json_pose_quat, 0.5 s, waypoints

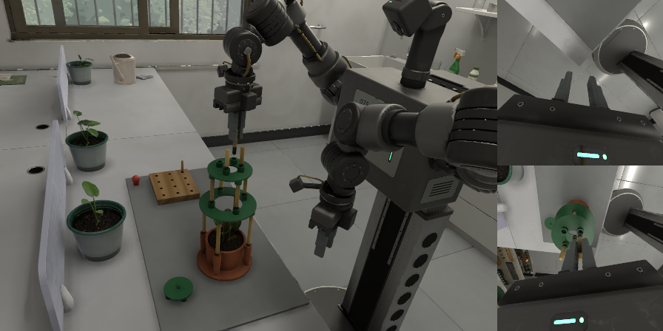R 504 -69 404, 0 0 -100, -94 -35 0, 9. L 390 200 247, 0 0 -100, -87 -50 0, 30. Base. Camera 814 666 773, -38 -78 -49, -92 39 8
{"right": {"position": [0.504, -0.069, 0.404], "rotation": [0.001, -0.822, 0.570, 0.000], "gripper": 0.009}, "left": {"position": [0.390, 0.200, 0.247], "rotation": [0.001, 0.866, -0.499, -0.001], "gripper": 0.030}, "base": [0.000, 0.000, 0.000]}

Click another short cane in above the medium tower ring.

{"right": {"position": [0.503, -0.069, 0.389], "gripper": 0.000}}
